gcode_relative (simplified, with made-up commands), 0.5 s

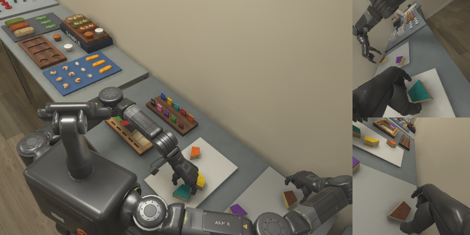R 444 -620 79, 0 0 -100, 63 78 0, 48, tips 15 4 125, 15 90 125, 6 44 74, -10 41 66, -22 39 60. L 255 -236 65, 0 0 -100, 4 100 0, 42, tips 15 -8 125, 15 -86 126, 6 -43 74, -10 -40 66, -21 -39 60. Base. Camera -225 -393 986, 63 28 -73, 47 -88 6

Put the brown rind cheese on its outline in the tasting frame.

T1 G91 G1 X0.0 Y0.0 Z0.0 A0.0 B0.0 C0.0 S48.2
T2 G91 G1 X-0.2 Y-0.8 Z-18.0 A0.0 B0.0 C0.0 S34.8
T2 M100 (thumb) 0.1 -3.8 -0.1
T2 M100 (index) 0.1 3.0 -0.5
T2 M100 (little) -0.2 -1.0 -0.6
